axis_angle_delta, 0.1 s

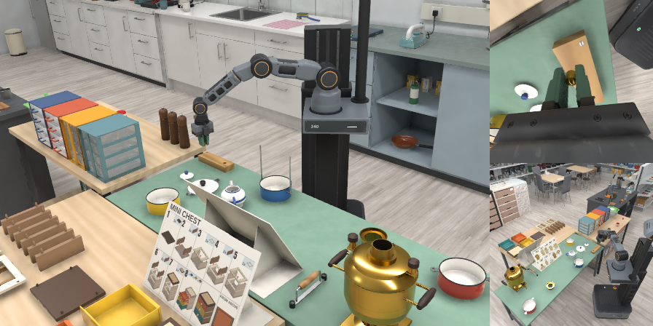R 202 -582 818, 0 0 -100, -65 76 0, 15. Base. Camera 2351 12 1816, -88 -16 -45, -15 99 -6

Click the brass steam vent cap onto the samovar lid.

position: -0.6 1.5 2.2; rotation: -0.97 -0.24 -0.07 0.1; gripper: 0.0
base: 0.0 0.0 0.0
